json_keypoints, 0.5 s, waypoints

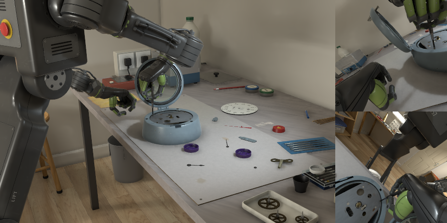R 410 -77 117, -10 7 -99, -96 25 12, 0, tips 17 35 106, 19 53 108, 6 45 62, -10 43 56, -22 42 50. L 450 79 26, 22 -29 -93, -91 29 -31, 3, tips 17 -34 107, 18 -60 107, 6 -43 74, -10 -40 66, -21 -39 59. Base. Camera -620 -997 554, 73 60 -33, 62 -78 -4
{"right": {"points": [422.2, -85.9, 235.9, 419.3, -80.0, 115.7, 400.1, -74.9, 118.1], "thumb": [17.3, 35.4, 106.0], "index": [18.9, 52.8, 108.3], "middle": [6.2, 44.6, 62.5], "ring": [-10.1, 43.3, 55.8], "little": [-21.9, 41.7, 50.5]}, "left": {"points": [422.9, 113.7, 137.3, 439.4, 81.9, 22.3, 459.9, 75.3, 29.2], "thumb": [17.4, -33.9, 106.6], "index": [18.3, -59.7, 107.4], "middle": [6.1, -43.4, 74.2], "ring": [-10.0, -40.2, 66.2], "little": [-21.4, -39.3, 59.4]}, "base": [0.0, 0.0, 0.000]}

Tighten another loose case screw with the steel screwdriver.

{"right": {"points": [416.2, -90.6, 232.9, 417.1, -84.2, 112.7, 403.6, -69.2, 115.1], "thumb": [19.4, 47.6, 99.9], "index": [21.2, 40.6, 100.0], "ring": [-10.2, 43.5, 55.7], "little": [-21.5, 41.8, 50.5]}, "left": {"points": [422.9, 113.7, 137.3, 439.3, 81.9, 22.2, 460.0, 75.3, 29.2], "thumb": [17.3, -33.7, 106.7], "index": [18.2, -59.8, 107.5], "middle": [6.0, -43.3, 73.4], "little": [-21.1, -39.3, 59.5]}, "base": [0.0, 0.1, 0.000]}
